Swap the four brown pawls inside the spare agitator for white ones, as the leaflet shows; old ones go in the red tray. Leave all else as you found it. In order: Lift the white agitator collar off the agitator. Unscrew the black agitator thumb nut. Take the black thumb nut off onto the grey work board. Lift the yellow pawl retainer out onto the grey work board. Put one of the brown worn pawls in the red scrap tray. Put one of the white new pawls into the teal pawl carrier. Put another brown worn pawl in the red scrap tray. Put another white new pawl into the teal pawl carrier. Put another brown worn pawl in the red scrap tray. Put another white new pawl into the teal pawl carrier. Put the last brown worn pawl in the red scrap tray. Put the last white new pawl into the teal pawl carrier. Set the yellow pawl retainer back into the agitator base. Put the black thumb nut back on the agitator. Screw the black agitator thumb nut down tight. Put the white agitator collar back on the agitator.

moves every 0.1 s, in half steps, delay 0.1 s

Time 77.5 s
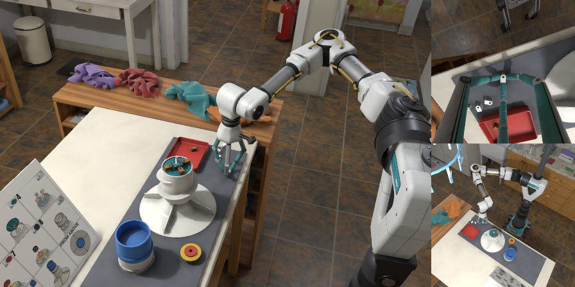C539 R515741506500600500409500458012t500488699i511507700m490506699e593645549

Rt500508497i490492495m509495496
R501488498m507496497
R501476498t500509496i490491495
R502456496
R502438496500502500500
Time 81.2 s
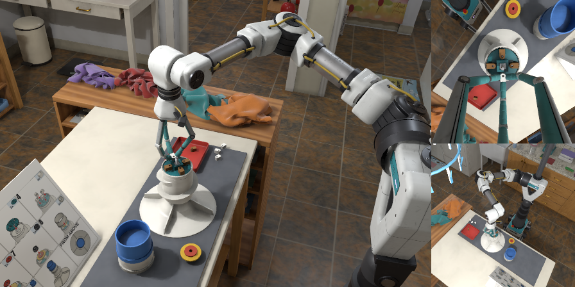C539 R472696472500600500400500505010t500488698i510506699m491505698e552622519

R502508496
hold
hold
hold
Rt500508498i493492497m501498500
Rt500503499i498497499m500499500
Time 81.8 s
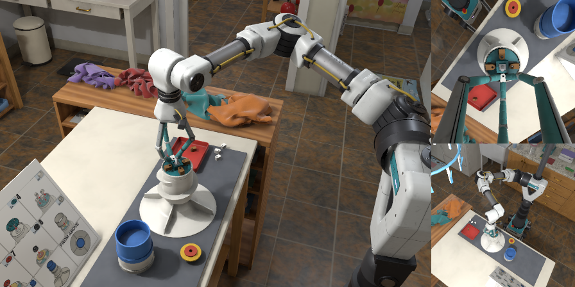C539 R472698472500600500400500506010t500488698i510506698m491505698e552623519

Rt500499500i501500500m500501500
Rt500499500i501500500m499501500
Rt500498500i502500500m498501500
Ri501500500
Ri501500500
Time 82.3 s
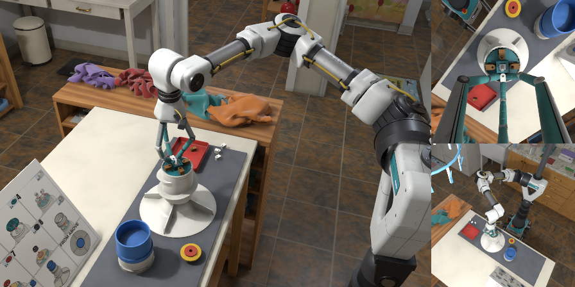C539 R472698472500600500400500506014t500485699i512507699m490506698e552623519

Ri501501500m498501500
Rt500499500i502501500m497502500
Rt500498501i502501501m497502501
R501496498
R501486498i501501500
R503474499m499501500
R503462497
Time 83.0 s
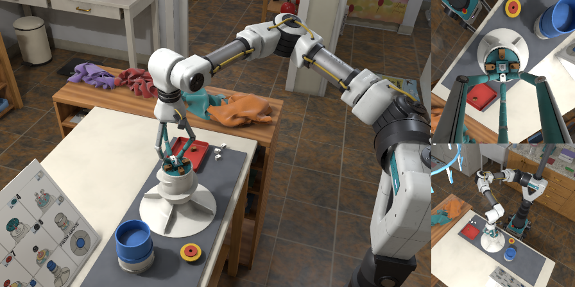C539 R472698472500600500400500506022t500482700i515508700m485508699e552623519

R502456496
R500454496500510500500
R500456491500522500500e499478488
R499466482500532500500e495474482
R496474474502538501500e492478479
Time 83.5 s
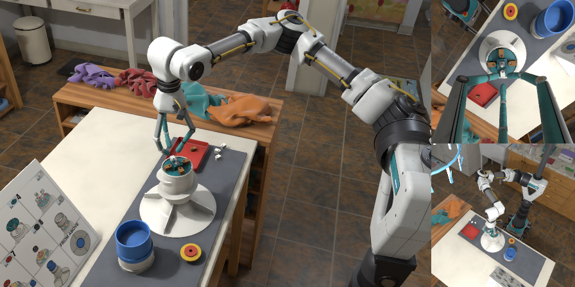C539 R472690472500600500401500510023t500482700i515509699m484509699e552619518

R495484467502540501500
R493492462500542500500
R493496462500542500500
R493500462500540500500
R494510469500532500500
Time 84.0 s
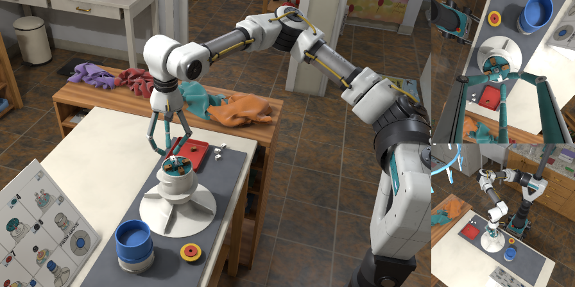C539 R471687466500600500407500538023t500482700i515509699m484509699e550616513

R496518474500522500500
R500518485
hold
hold
hold
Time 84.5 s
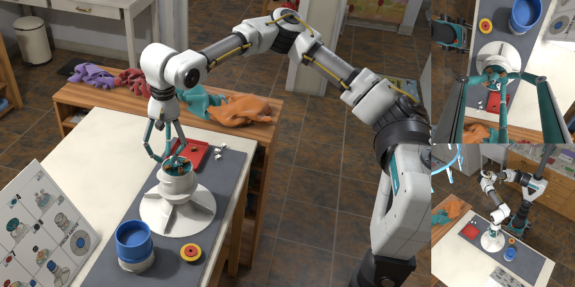C539 R470690462501600500415501552023t500482700i515509699m484509699e548616511

R501498498
hold
R501504498
R502518496
R502532496
R501536498e499514506
R501534498
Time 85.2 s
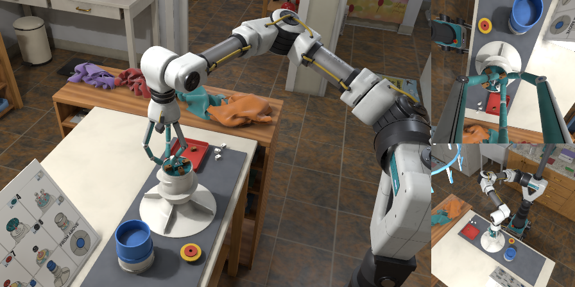C539 R470692462500600500414500552023t500482700i515509699m484509699e547617511

R502524496
R503516497
hold
hold
hold
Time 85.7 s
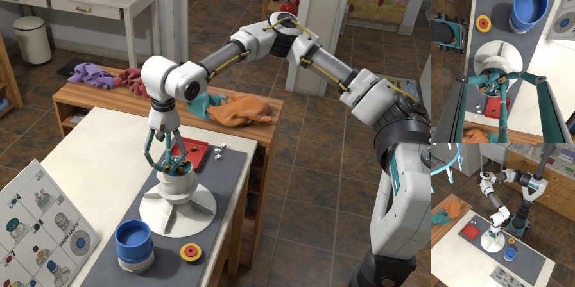C539 R470698462501600500414501552023t500482700i515509699m484509699e547619512

hold
Rt500505500i496498500m504498500
hold
R502498496t500505500i496498500m504498500
Rt500502499
Rt500506497i493496497m507496497
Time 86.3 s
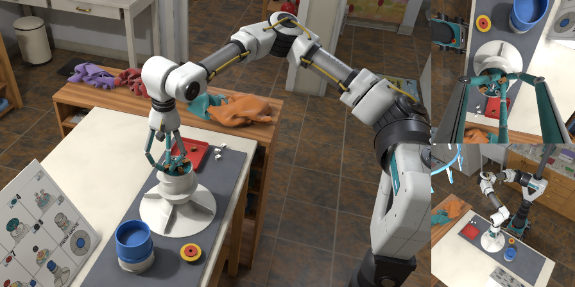C539 R470698462500600500414500552015t500487700i512507700m488508700e547619512

Rt500508497i490494496m510493496
R501494498
R501488498i492495497
R503478499
R503470497t500506498
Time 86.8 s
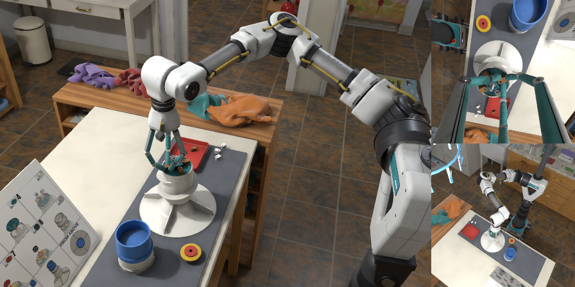C539 R470697462500600500414501552011t500489699i510506699m489507699e547619512

R504458500
R506444507
R513440530502504501500
R524448568502508501500e540482538
R535466602500516500500e557490559
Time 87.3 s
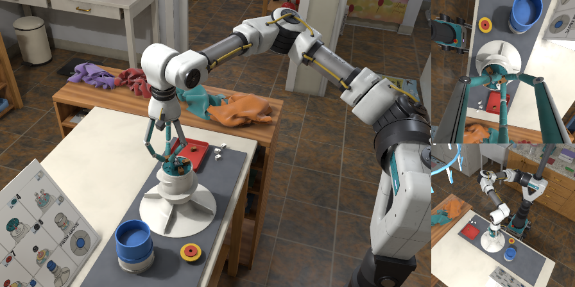C539 R470689463500600500415500552011t500489699i510506699m489507699e549616512

R542484622500520500500e565500569
R542508626500526500500e566516572
R536532624500528500500e562526567
R531558615501528498500
R525580601501528498500
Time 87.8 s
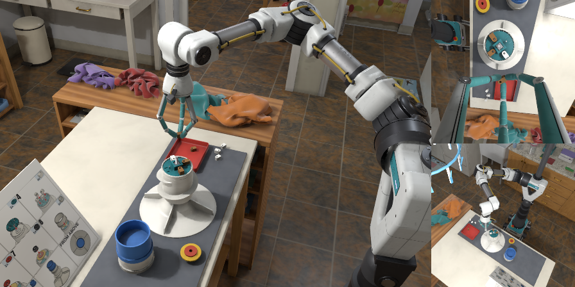C539 R477687487500600500423500564011t500489699i510506699m489507699e562616526

R520600588503528499500
R513610578502528501500
R511616573502528501500e519554531
R510620566502528501500e517552525
R508622554502524501500i493496497m508493496e509554519
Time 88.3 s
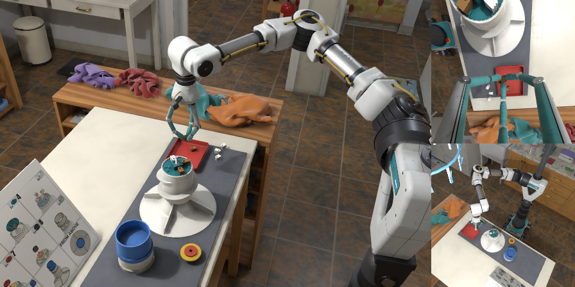C539 R481707507500600500438500578011t500489699i510506699m489507699e568626535

R509626539502518501500e501556513
R506614525e499548508
R504596511
R502570501499502502500
R501546498
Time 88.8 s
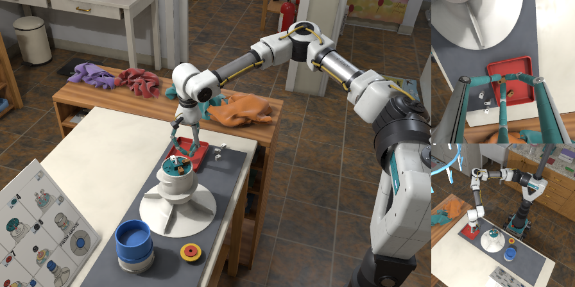C539 R482732516501600501448500585011t500488699i510506698m489506699e569636537

R502530496
R503516499
R502510496
hold
R502500496
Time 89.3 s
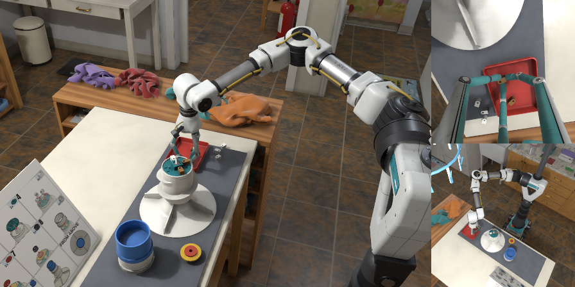C539 R482740516500600500448500586011t500488699i510506698m489506699e568639537

hold
hold
Rt500503499i497498499m504497498
Rt500501500i500500501m500500501
Rt500499500i501501500m499500500
Rt500498500i501501500m499500500
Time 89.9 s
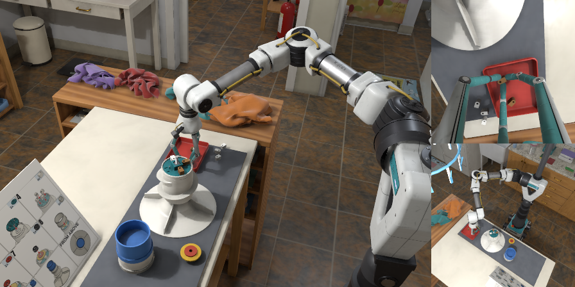C539 R482740516500600500448500586013t500488699i511506699m488507699e568640537

Rt500498499i502501499m498501499
Rt500497500i503501500
Rt500496500i504502500m497502500
Rt500496501
Ri503502501m498501501
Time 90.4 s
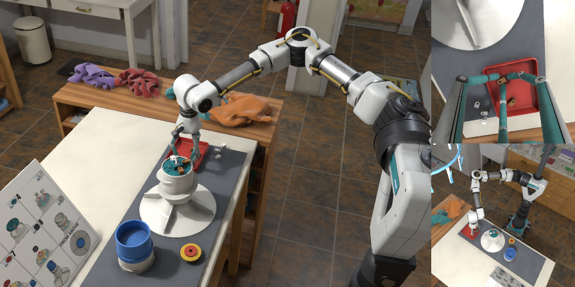C539 R482740516500600500448500586022t500483699i515508699m485509699e568640537

Rt500498501
Rt500499500
R501496498
R501490498
R501480498
R503464497
R503448497
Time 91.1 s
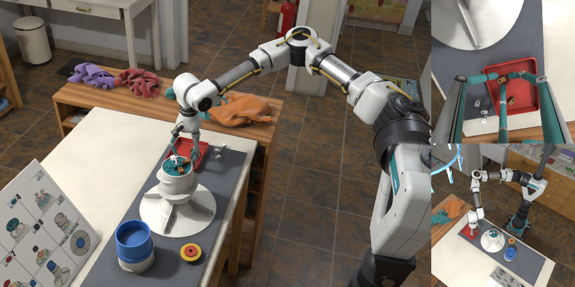C539 R482738516500600500448500586026t500480699i517510700m483510700e568639537

R517438510
R539438531e547478523
R567450552e573486537
R586470567e592494544
R595486576
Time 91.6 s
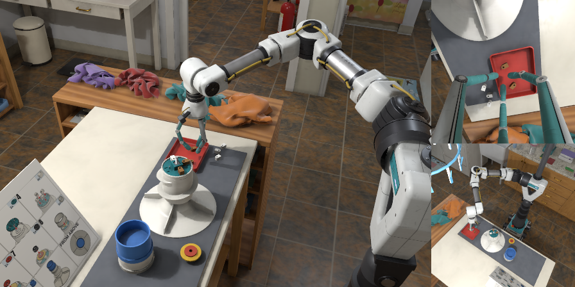C539 R489728521499600500448500585026t500480699i517510700m483510700e575635541

R598496579
R595502576
R591510570
R572522554
R544532533
